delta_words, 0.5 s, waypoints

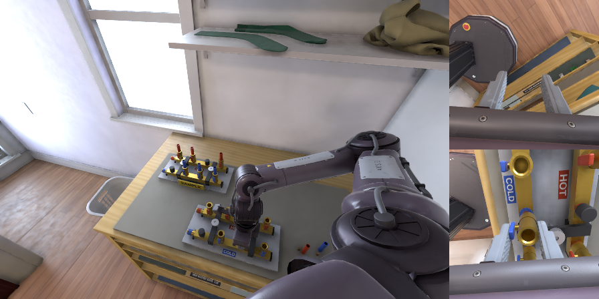R 61 647 262, 0 100 0, 27 0 96, 35. L -306 579 11, 0 100 0, -54 0 84, 46. Base. Camera 763, 0 67 74, 100 0 0

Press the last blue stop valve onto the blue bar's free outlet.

R left 2 tipaway 0 close 9 L right 0 tipaway 0 B500500500
